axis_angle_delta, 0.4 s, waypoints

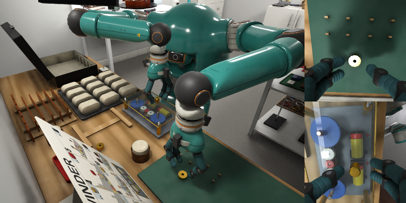R 388 8 878, 3 -2 -100, -93 36 -3, 40, tips 0 -26 145, 12 31 146, -12 31 146. L 622 197 856, 0 1 -100, 39 92 1, 34, tips 0 26 146, 12 -25 147, -12 -25 147. Base. Camera 953 273 1291, -73 -37 -57, -45 89 -1

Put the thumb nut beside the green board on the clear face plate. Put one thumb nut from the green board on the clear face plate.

right position: 1.2 5.1 3.4; rotation: -0.16 -0.99 0.03 0.8; gripper: 3.5; thumb: 0.0 0.0 0.0; index: 0.0 -0.5 0.0; middle: 0.0 -0.5 0.0
left position: 0.0 0.0 0.1; gripper: 3.4; thumb: 0.0 0.0 0.0; index: 0.0 0.0 0.0; middle: 0.0 0.0 0.0
base: 0.0 0.0 0.0
